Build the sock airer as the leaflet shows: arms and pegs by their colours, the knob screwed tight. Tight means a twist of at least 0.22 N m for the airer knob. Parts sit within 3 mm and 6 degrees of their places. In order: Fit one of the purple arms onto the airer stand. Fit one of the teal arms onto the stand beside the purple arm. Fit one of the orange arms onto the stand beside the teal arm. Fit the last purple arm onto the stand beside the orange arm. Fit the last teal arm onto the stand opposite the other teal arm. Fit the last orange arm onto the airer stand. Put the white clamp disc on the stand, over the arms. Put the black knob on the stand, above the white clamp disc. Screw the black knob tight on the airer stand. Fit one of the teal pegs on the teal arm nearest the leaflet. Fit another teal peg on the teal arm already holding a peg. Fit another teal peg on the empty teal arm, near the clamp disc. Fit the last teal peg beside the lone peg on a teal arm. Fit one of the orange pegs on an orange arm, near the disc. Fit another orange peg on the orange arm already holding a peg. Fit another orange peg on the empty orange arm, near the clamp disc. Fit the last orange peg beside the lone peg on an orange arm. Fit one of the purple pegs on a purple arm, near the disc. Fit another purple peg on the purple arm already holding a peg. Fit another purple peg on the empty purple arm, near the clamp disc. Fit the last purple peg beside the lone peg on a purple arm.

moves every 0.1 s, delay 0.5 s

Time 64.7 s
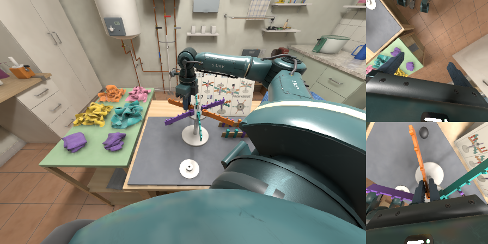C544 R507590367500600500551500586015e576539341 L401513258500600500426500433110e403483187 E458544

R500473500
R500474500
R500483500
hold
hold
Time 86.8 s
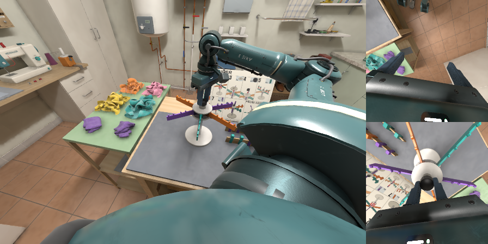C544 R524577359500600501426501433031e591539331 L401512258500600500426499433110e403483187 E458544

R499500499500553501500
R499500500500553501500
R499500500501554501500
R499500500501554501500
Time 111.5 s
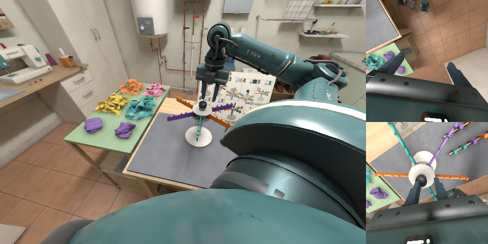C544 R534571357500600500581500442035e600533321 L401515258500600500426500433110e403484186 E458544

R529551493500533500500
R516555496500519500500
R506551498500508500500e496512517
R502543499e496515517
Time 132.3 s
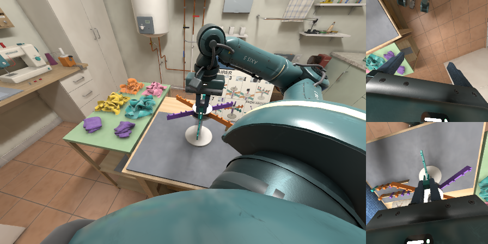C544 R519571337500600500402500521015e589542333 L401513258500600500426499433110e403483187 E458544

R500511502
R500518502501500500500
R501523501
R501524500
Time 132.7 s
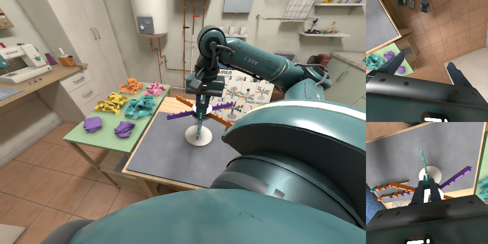C544 R519571337500600500402500521015e589542332 L401513258500600500426500433110e403483187 E458544

R500522499
R500513500
R500504500
hold
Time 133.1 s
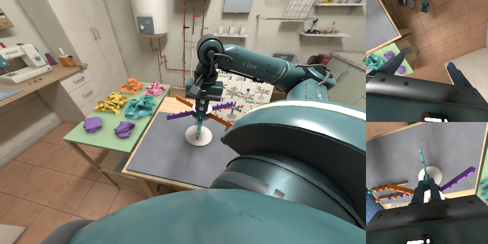C544 R519578338500600500402500521015e591542331 L401513258500600500426500433110e403483187 E458544

hold
R500500499499500500511
hold
R500500500500500500500
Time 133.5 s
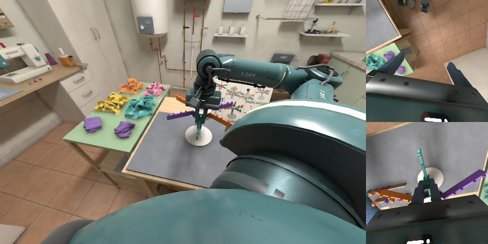C544 R519584338500600501402500521015e593541329 L401513258500600500426499433110e403483187 E458544

hold
hold
hold
R500486500
R501471500500501500500
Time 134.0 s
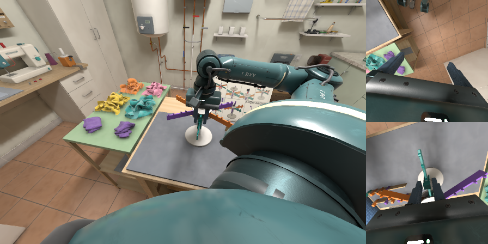C544 R519585338500600500402500521026e593542330 L401513258500600500426500433110e403483187 E458544

R511462500500505500500
R525461500500510500500
R543475500500516500500e536471461
R556492499500522500500
R562506499500526500500
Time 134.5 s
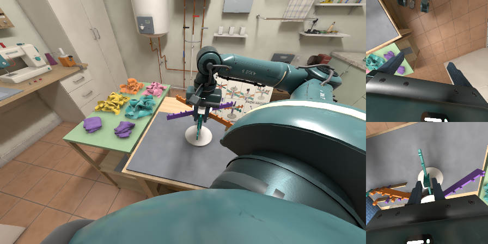C544 R519579338500600500402500522026e592542330 L401513258500600500426499433110e403483187 E458544

R563513499499526499500
R561521499500526500500
R560528499500527500500e513488439
R558532499500527499500e508495451
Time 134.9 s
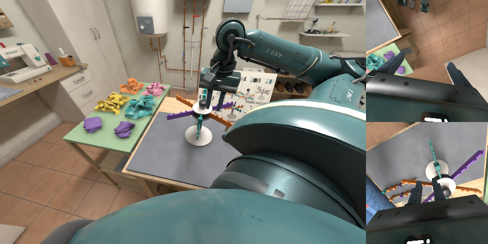C544 R536568338499600501410499543026e605530314 L401513258500600500426500433110e403483187 E458544

R557534500500527499500
R556535500500526499500
R556535499500526499500
R556535499500526499500
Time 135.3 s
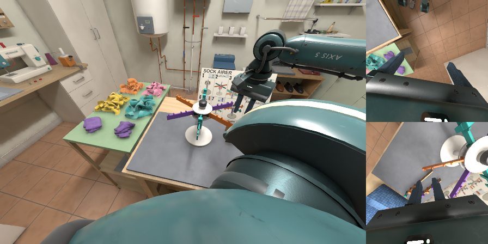C544 R565578337499600500437499578026e615520285 L401512258500600500426500433110e403483187 E458544

R555534499500526499500e502507488
R555534499500526499500e503512492
R554534500501525500500
R546533500501521499500
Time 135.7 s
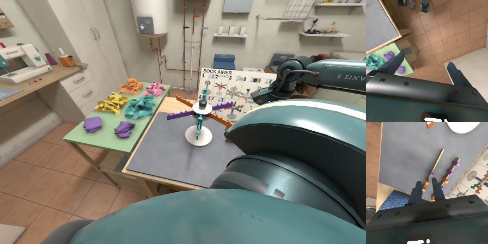C544 R589594337500600500472500596026e616519271 L401513258500600500426500433110e403484187 E458544

R534530500500516499500
R518519500500509499500
R506509501
R500503500500500500500
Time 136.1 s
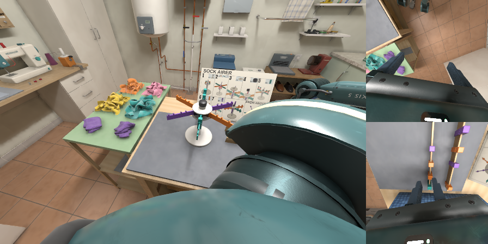C544 R609607337499600500505500600026e617523268 L401513258500600500426500433110e403484187 E458544

hold
hold
R499503500
R498506500501500500500
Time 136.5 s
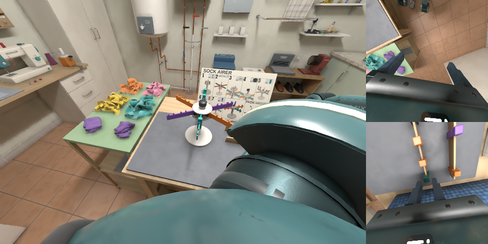C544 R619616337500600500521500598026e618526270 L401513258500600500426500433110e403483187 E458544

R498510500
R499513500
R499514501
R500512500
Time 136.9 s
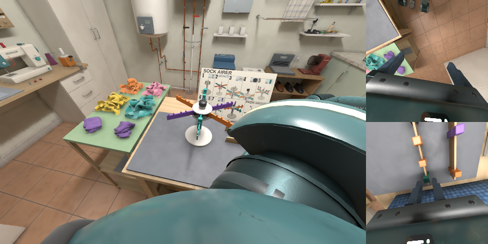C544 R619617337500600500520500598026e618527270 L401513258500600500426500433110e403483187 E458544

hold
R500502500
Re500502499
R500500500500500500474
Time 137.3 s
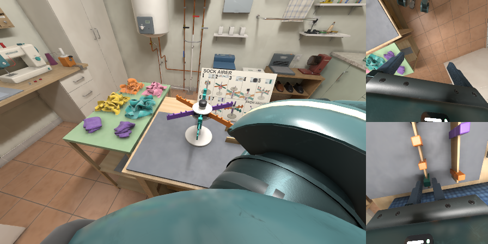C544 R618622337500600501520499598026e618528272 L401513258500600500426499433110e403483187 E458544

hold
hold
hold
hold
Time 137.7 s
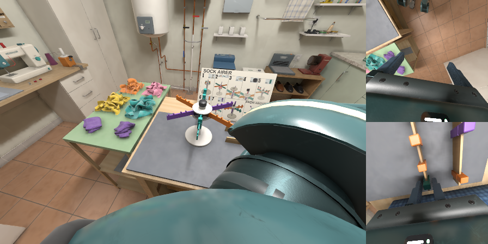C544 R618623337500600501520499598026e618529272 L401512258500600500426500433110e403483187 E458544

hold
R500486500
R498471500
R487458499500494500500e497484486
R473452497500487500500e496483484
R460452495499481500500e496483486
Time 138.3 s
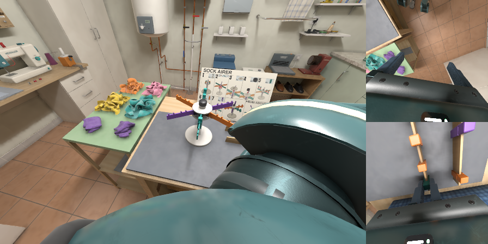C544 R618623337500600501520499598015e618529272 L401512258500600500426499433110e403483187 E458544

R453457494499477500500
R449459494500474501500
R447459494500474501500
R448460494499475501500
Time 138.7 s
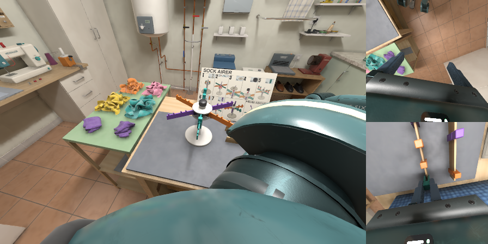C544 R614609336500600501514499599015e617523267 L401512258500600500426499433110e403483187 E458544

R447460494499474500500e500497512
R444463494499473500500
R442469493499473501500
R438477493499473501500
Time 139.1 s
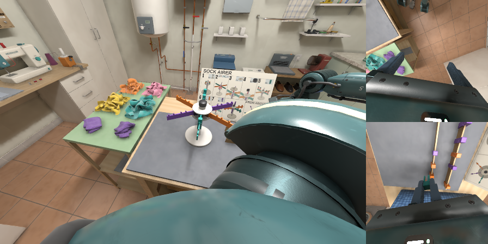C544 R592589334500600501476499597015e615517264 L401513258500600500426499433110e403484187 E458544

R436486493500474501500
R433493492500473501500
R435498492499475501500
R446501494499480501500
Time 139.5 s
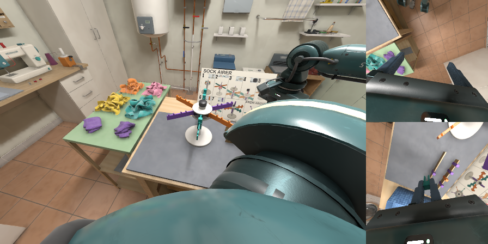C544 R569573331501600500441500581015e615515272 L401513258500600500426499433110e403484187 E458544

R457501495499483501500
R463500496500486501500
R464501496500487501500
R463505496500487501500e449556554
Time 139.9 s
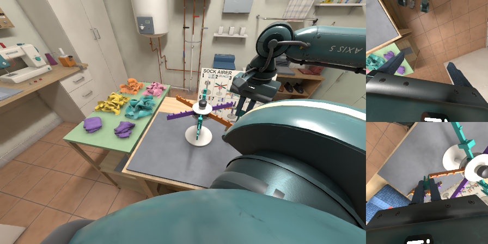C544 R545569328501600501417500556015e611519299 L401513258500600500426499433110e403483187 E458544

R467508496500488500500e452540539
R480506497500492500500e471519520
R494504499e495502503
Re502497498
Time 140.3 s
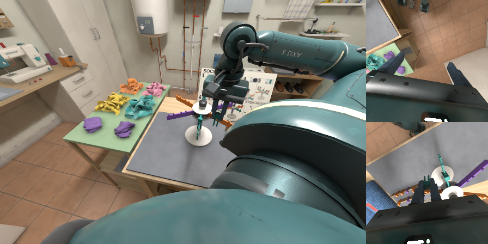C544 R527569326500600500406500535015e596537326 L401513258500600500426499433110e403484187 E458544

R500502499
hold
R500500500
hold
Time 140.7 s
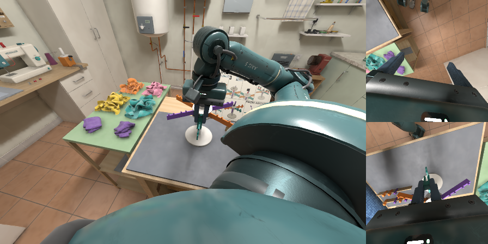C544 R516571324500600500402500521015e584546336 L401512258500600500426500433110e404483187 E458544

hold
R500509500
R500517500
R500521500
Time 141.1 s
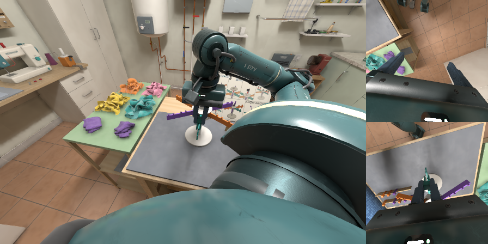C544 R516572324500600500402500521015e584546336 L401513258500600500426500433110e403483187 E458544

R500521500
R500520499
R500516499499500500500
R500509500
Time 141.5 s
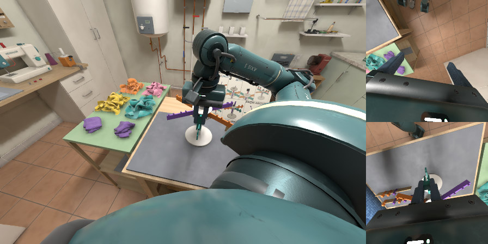C544 R516574324500600500402500521015e586546334 L401513258500600500426500433110e403483187 E458544

hold
hold
hold
R500500500500500500511
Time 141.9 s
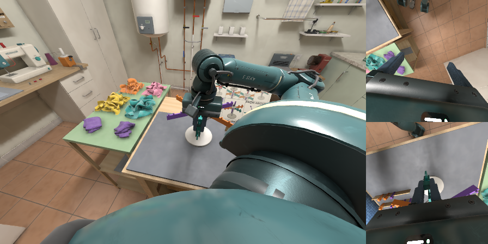C544 R516583324500600500402500521015e589546332 L401513258500600500426500433110e403483187 E458544

hold
hold
hold
hold
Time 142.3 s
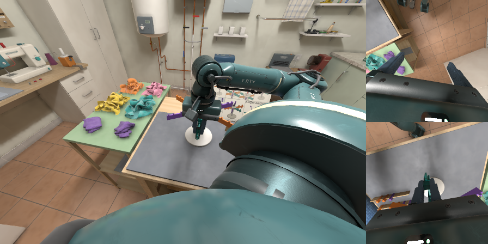C544 R516584324500600499402500521015e589546332 L401513258500600500426500433110e403483187 E458544

hold
R500486500
R502471501
R512461503
R524462505
R537475508
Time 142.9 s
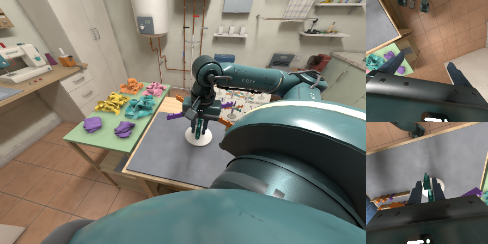C544 R516584324500600499402500521026e589546332 L401513258500600500426500433110e403483187 E458544

R544491509e550451440
R549502509500501499500e545454429
R552514511500505500500e534465426
R557524512500513499500e524474429
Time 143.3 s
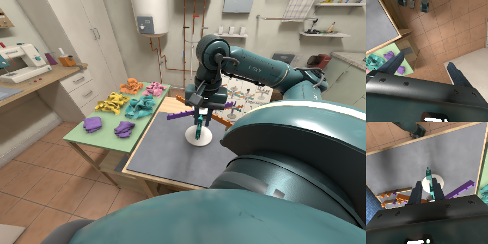C544 R523569326499600499402500521026e592541330 L401513258500600500426500433110e403483187 E458544

R557531512501529499500e514482440
R556534511501542499500
R555535511501548499500
R556536511500550499500
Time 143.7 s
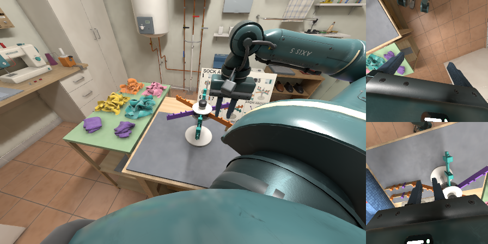C544 R541571330500600499403500524026e611522302 L401513258500600500426500433110e403484187 E458544

R556537511500550499500e500496485
R555537511501550499503e500500493
R553537511501548499500e501503500
R547539510500543499500e502507508
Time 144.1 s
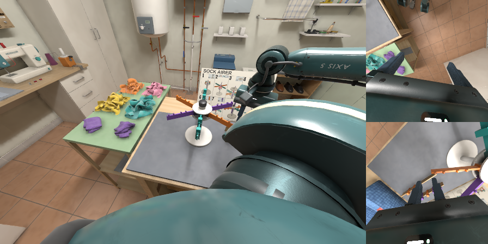C544 R565585335499600499429500571026e614515280 L401513258500600500426500433110e403484187 E458544

R529542507500527499500e502511515
R512540503500511499500
R501524501
R499510500
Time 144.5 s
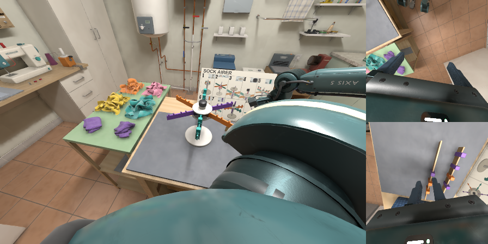C544 R592603340499600500503500600029e615515276 L401513258500600500426500433110e403484187 E458544

R499502500
hold
hold
R500503501501501500500
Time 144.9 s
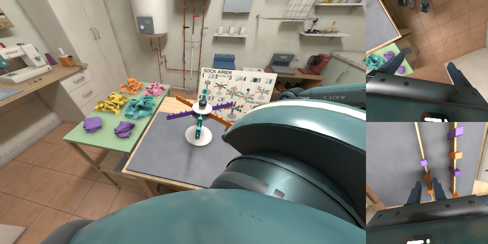C544 R597616341500600499520501598029e615518282 L401512258500600500426500433110e403483187 E458544

R501506501
R501509501
R500512501
R500513500
R500511500
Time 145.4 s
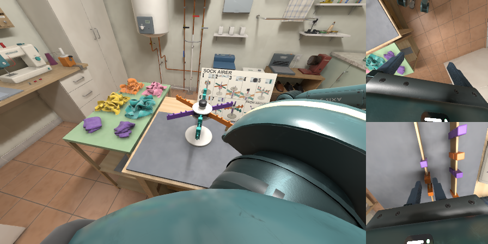C544 R597617341500600500520500598029e615519283 L401512258500600500426500433110e403483187 E458544

R500506500
hold
hold
R500500499500500500471
